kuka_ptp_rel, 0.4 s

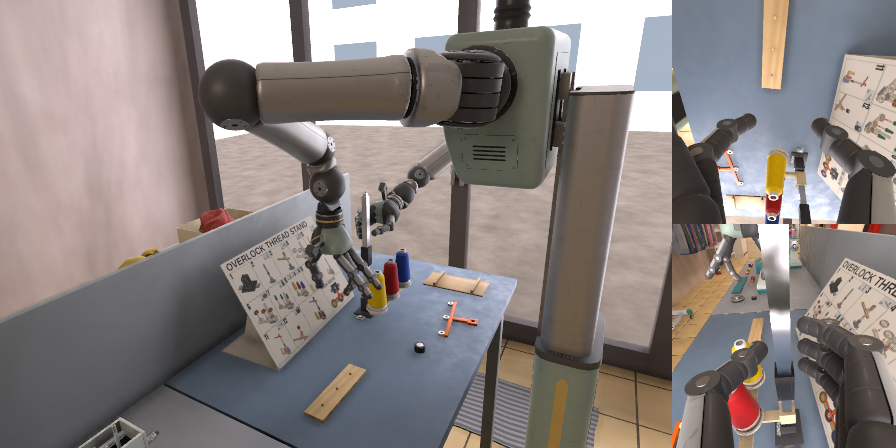R joints 43 62 -86 99 -12 42 126, 432 -113 263, 5 98 -21, 100 -4 4, 29, tips 0 -25 145, 23 21 147, 0 21 147, -23 21 146. L joints 96 43 -122 131 -66 -14 -6, 357 201 246, 0 1 -100, 100 1 0, 54, tips 0 37 145, 23 -102 129, 0 -35 147, -23 -103 129. Torso joints 930. Base. Camera -131 943 701, 51 -80 -33, -85 -52 -5

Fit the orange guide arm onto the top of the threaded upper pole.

R: PTP_REL {A1 1.22, A2 5.50, A3 1.87, A4 3.39, A5 -1.72, A6 2.16, A7 1.59}
R: GRIP(33.9)
R: SET_thumb({thumb_x 0.0, thumb_y 3.3, thumb_z 0.2})
L: PTP_REL {A1 0.00, A2 0.07, A3 0.00, A4 -0.15, A5 0.05, A6 0.10, A7 -0.21}
L: GRIP(54.5)
